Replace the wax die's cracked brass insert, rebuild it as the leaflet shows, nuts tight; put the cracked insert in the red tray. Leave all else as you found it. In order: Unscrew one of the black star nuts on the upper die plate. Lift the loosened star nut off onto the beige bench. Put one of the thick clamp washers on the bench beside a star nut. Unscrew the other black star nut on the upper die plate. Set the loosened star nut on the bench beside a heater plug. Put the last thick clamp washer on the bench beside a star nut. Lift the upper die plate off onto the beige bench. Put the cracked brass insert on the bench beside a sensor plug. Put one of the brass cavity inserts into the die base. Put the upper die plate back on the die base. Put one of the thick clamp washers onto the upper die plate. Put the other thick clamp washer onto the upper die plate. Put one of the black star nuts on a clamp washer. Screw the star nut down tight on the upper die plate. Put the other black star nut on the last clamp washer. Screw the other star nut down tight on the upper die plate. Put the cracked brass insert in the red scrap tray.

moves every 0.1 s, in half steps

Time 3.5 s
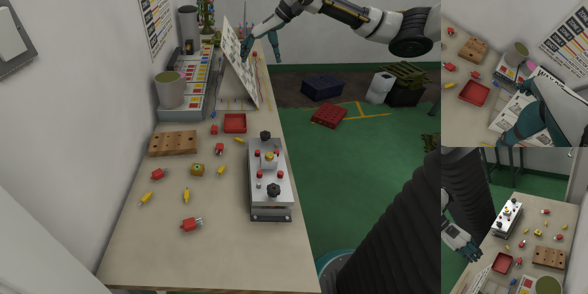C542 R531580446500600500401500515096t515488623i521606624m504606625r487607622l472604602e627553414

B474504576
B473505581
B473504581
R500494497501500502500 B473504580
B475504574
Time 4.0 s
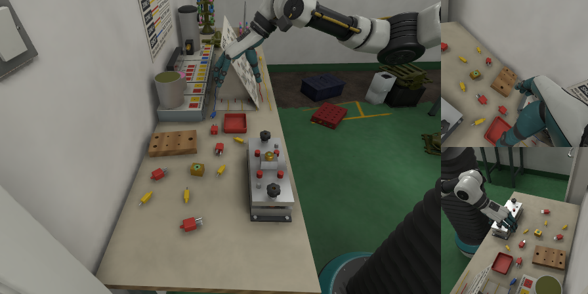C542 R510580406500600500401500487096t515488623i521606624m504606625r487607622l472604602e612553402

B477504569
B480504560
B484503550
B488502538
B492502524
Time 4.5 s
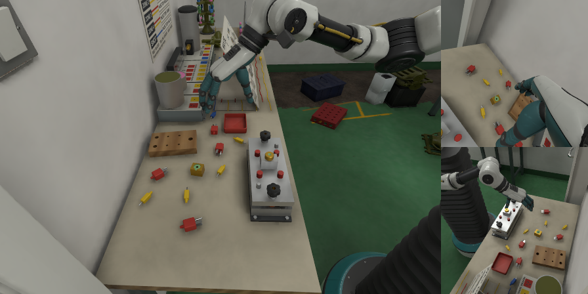C542 R503580378500600500405500469096t515488623i521606624m504606625r487607622l472604602e603553391

B496501511
hold
hold
hold
hold
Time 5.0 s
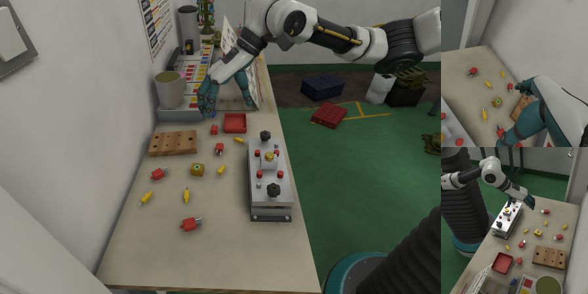C542 R502580376500600500405500468096t515488623i521606624m504606625r487607622l472604602e602553390

hold
R512490506500498500500
R521488517500496500500
R538494536500490500500
R551506546500486500500
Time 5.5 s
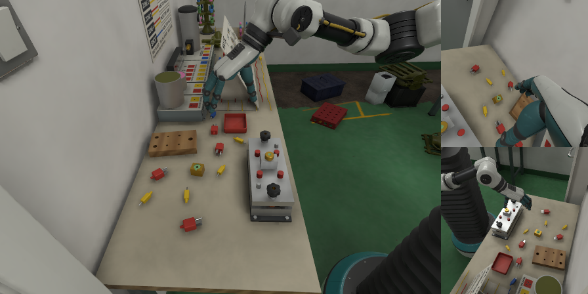C542 R507580381500600500407500464096t515488623i521606624m504606625r487607622l472604602e606550397

R557528550500484500500
R549544543500484500500
R534548527499488498500
R518536514499492498500
R508520504
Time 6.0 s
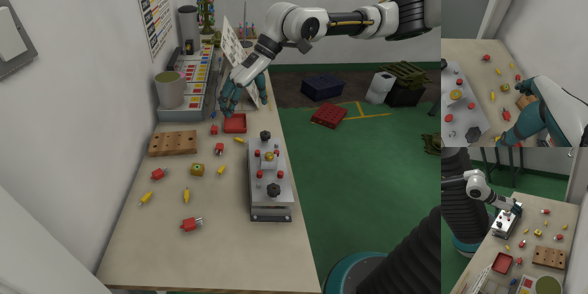C542 R516589389500600500411500455096t515488623i521606624m504606625r487607622l472604602e616542410

R503506500
hold
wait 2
Rm500499500
Ri498500500m500485500r500492501l500499501
Ri496500500m500453485r500462496l502480507
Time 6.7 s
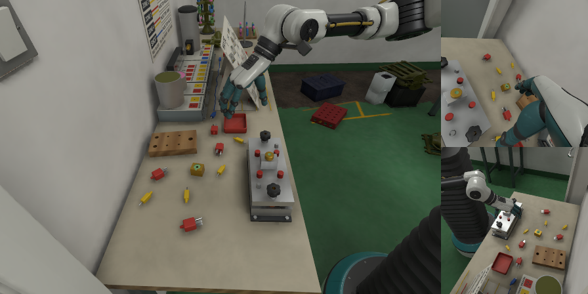C542 R516590389500600500411500455096t515488623i521606624m504603625r488605622l472604602e616542411

Ri495500500m501444465r502437471l505448499
Rm502457453r502445450l507437471
Ri498500500m502481463r502472451l505457452
Rr501495472
Rl501500484
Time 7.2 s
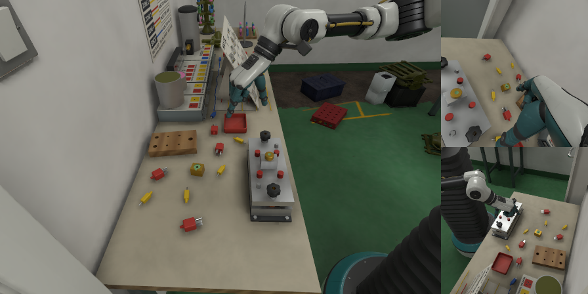C542 R516590389500600500411500455071t515488623i516605624m506544576r490540570l478538565e616542411

Rr500501497l501500498
R503496498501506502500t500511501i500489501r500500498l500500497
R506492498501516502500l500501497
R514490499500534500500t500513501i500487501
R523490500500552500500t500510497i499487490
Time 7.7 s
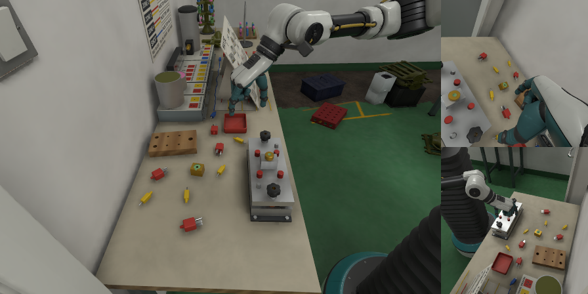C542 R517589389500600500407500464054t515499624i516594625m506543575r490540566l479539560e618541412

R532496498500568500500t500512490i500487485
R534502498500576500500t501513483i501489483
R534512498500582500500t500509485i500498492
R532520498500582500500t500504492i500497497
R529526498500584500500t499500500i500499500
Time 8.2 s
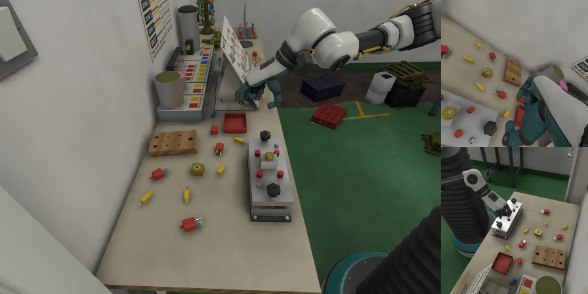C542 R524591389500600500403500526031t516515608i516579609m506543575r490540566l479539560e625551408

R524530499500582500500t500505500i501493497m500500498r500500498l500500498
R522534498502584499500t500502499i500499499m500500499r501500500l500500499
R518536496502584499500t501510496i501493497m500500498r500500498l500500498
R515536493500584497500t501499499i500502501m500500501r500500501l500500501
R513538494500584497500
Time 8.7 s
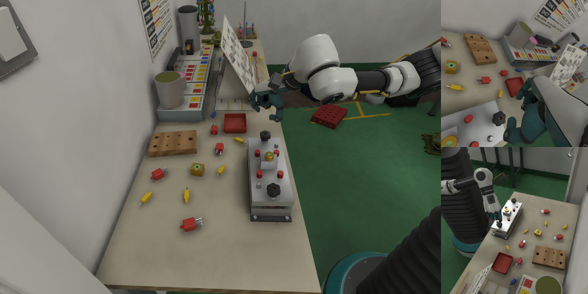C542 R529599389499600500442499582021t516522606i517572606m506543573r490540565l478539558e622569384

R509538495500584497500
R508538497500582500500
R506536495500580500500
R506538495500580500500
R503538495502568499500
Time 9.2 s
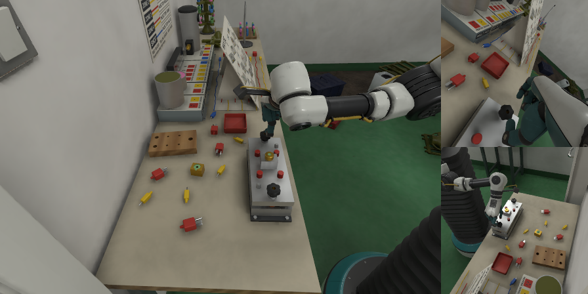C542 R531609389499600500508500600027t517517607i516576608m506543574r490540566l478539560e610570366

R503540498502552499500
R503536498500532500500t500506499i501490500
R503528498
R503518498500504500500i500495500
Rt500502500
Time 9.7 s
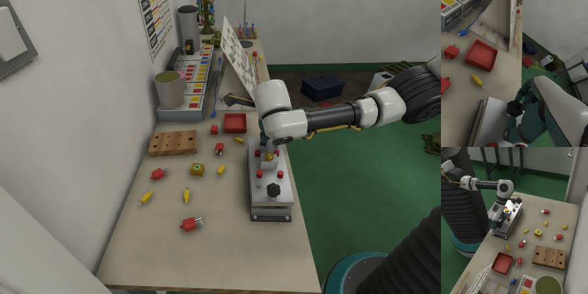C542 R531617389500600500533500594018t517523606i517568608m506543574r490540566l478539560e604568361

Ri500501500
Rt500499500
Rt500502499i501493498m500500499r500500499l501500499
Rt501508497i502487495m500500497r500500497l501500497
Rt501514495i503483492
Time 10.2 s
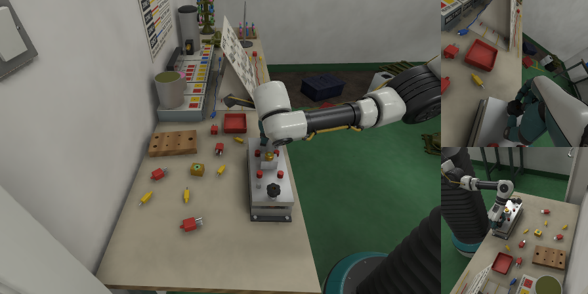C542 R531618389500600501533499594016t517524606i517567607m506543572r490540564l479539558e604568361

R500496497500494500500t501513496i503485493m500500497r500500497
R499496498500456500500t501515496i503484493m500500497r500500497l501500498
R500498500500410500500m500500497l501501498
R501498502500376500500t502514495i503483492m500500497r500500497l501501498
R501498502500366500500m500500497r500500497l500500498
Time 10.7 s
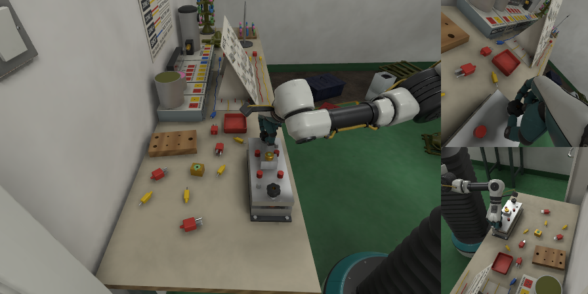C542 R531618389500600500474500597014t517525606i517566608m506543568r490540560l479540555e616573368

R500498503500364500500t502513495i503484493m500500497l500500498
R498496501501366502500t501512496i503486494m500500497r500501497l500500498
R499496498501368502500t500511496i502487495m500500497l500501498
R498498497500372500500t499509496i501489495m500501498
R498498497500386500500t499508497i501490496r499501499l500501499
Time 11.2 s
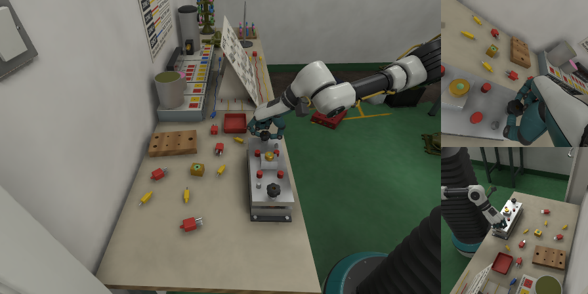C542 R531618389501600501402501522015t518525607i517566608m506544564r490541557l479541552e633565395

R500496497498402501500t499506497i502491496m500501499r499501499l500501499
R500496497498414501500m500501499
R499498498498420501500r500502499
R499498498500424500500
R499498498499426498500t500507497i502489496
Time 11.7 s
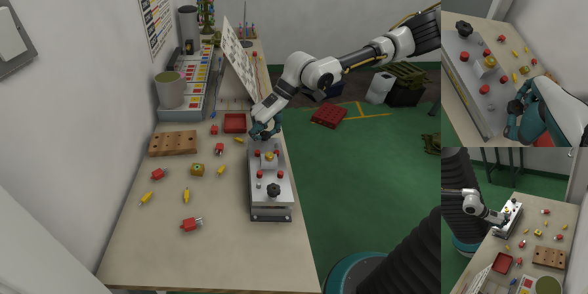C542 R530618389500600501411500454015t518526606i518567608m506545563r490543556l478542551e630552409

R499498498499426498500t500508497
R499496498499420498500i502488495
R500496497500418500500
R500496497500414500500
R502498499500410500500
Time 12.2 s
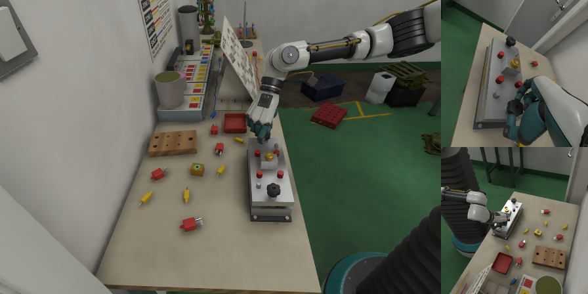C542 R530618389499600500459500409015t518526607i518567608m506545563r490543556l478542551e616550404

R502498499502404499500t499507497i501489496
R503496498500410497500t499505498i500492497
R502496496500446497500t499501500i500497500
R502496499500490497500t500498500i501501500
R501498502502542499500t499496500i501503500
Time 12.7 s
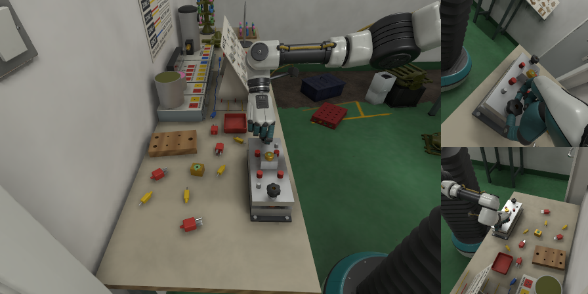C542 R530618389499600500502500400017t519524607i518568608m506545563r490543556l478542551e599550390

R502498503502580499500t498494500i500506499m500500501
R507496502502594499500t498493501i499507499m500499505r500499502l500499501
R507494499500592500500t499497500i498506499m500498507r500498506l501498505
R505496496498588501500i498502500m500498508r500498505l500498504
R502498496498584501500i499500500m500500506r500498504l501498504
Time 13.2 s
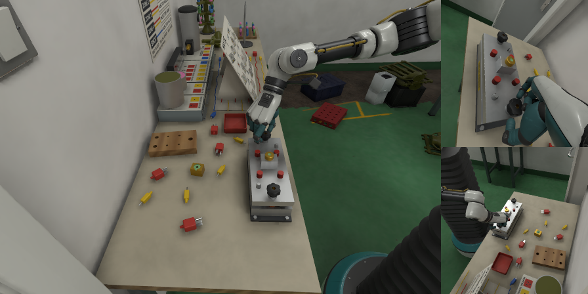C542 R530618389500600501434501425026t517518607i516576607m506543571r490541561l478540555e620550407

R500498497498580501500i500499500m500500504r500498503l501498503
R502496499500578500500i500499500m500501503r500499503l501499503
R502496499501576502500
R500496497501576502500r500500502
R500498497500578503500r500500502l500501501
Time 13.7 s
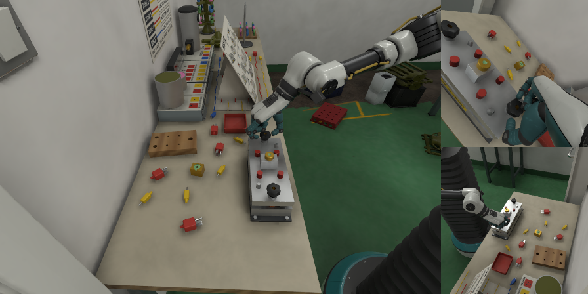C542 R530617389500600500402500479025t517519607i516574607m506544574r490539564l479538558e631554408

R502498499501580502500
R503500498503594500500r500501501l500501501
R502498499502610499500l500500501
R503498498500624500500
R502498499502632499500t500501500i500499500
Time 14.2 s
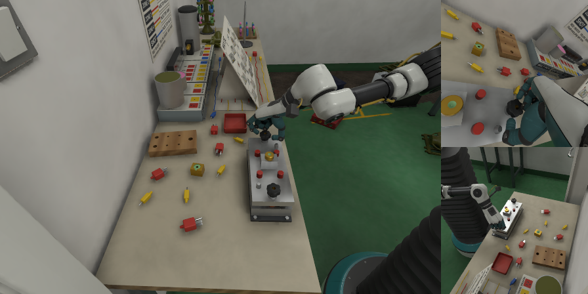C542 R531617390499600499421500561025t517519607i516574607m506544574r490540566l479539560e632569390

R502498496502634499500t500505500i500495500
R501498494503634498500
R501498494503634498500i501495500
R501498494502634499500t500499500i501495500
R502496496502572499500t500501499i500497499m500500499l500500499
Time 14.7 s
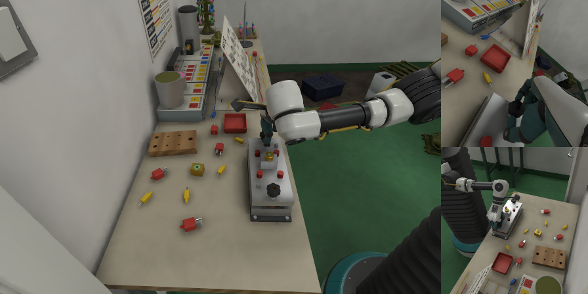C542 R531618389498600500518500598019t516522607i517568608m506544574r490540566l479539560e611571364

R503494498500478497500t500506498i501493497m500500497r500500497l501500498
R507496499502400496500t501513496i502488494l501500497
R506494501502372499500t501512496i502488494m500500497r500500497
R504494502502368499500t501515495i503485494m500500497r500500497l501500497
R501494502500366500500m500500497r500500497
